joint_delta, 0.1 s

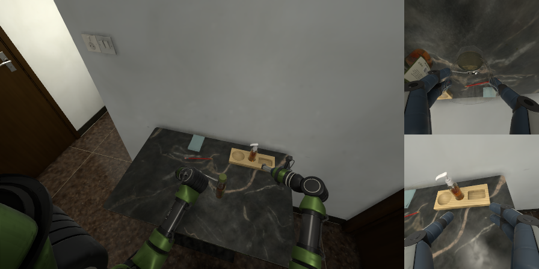R joints 8 5 100 57 -73 64, 651 -177 164, 73 13 -67, 5 -99 -14, 64, tips 0 -41 145, 12 40 146, -12 41 147. L joints -15 -5 112 -45 -84 -83, 527 192 111, 44 -4 -89, 21 98 6, 68, tips 0 41 145, 12 -45 147, -12 -43 147. Torso joints 627. Base. Camera 111 22 884, 66 19 -72, 27 -96 0

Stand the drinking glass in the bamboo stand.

R525506627414366746500t500501500i500501500m500501500 L497583417536561443486t500474495i500522497m500521497 B500500500
